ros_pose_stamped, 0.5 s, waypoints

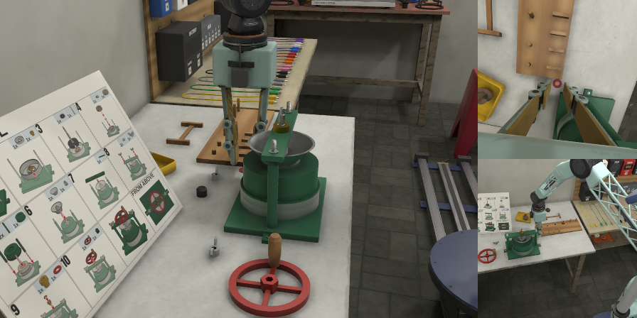R 764 453 44, 0 0 -100, -100 0 0, 35. Camera 560 1462 517, 19 -88 -43, -98 -21 -1
pose: {position: {x: 0.7638, y: 0.4525, z: 0.0442}, orientation: {x: 0.708, y: -0.706, z: 0.000, w: 0.001}}
gripper: {position: 0.0349}

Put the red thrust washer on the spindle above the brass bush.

pose: {position: {x: 0.7640, y: 0.4525, z: 0.0223}, orientation: {x: 0.707, y: -0.707, z: 0.000, w: 0.000}}
